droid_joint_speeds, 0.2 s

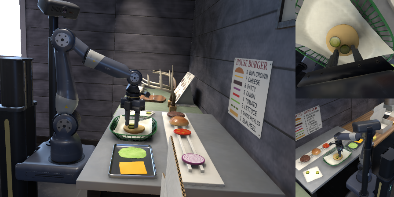R joints -9 3 107 0 70 -49, 354 47 43, 0 0 -100, 85 -52 0, 42. Torso joints 349. Base. Camera 444 -1068 391, -2 98 -19, 100 3 6

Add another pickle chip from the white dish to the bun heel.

[-0.33, -0.05, -0.24, 0.00, 0.29, 0.29, 0.56, 0.000, 0.000, 0.000, 0.00]
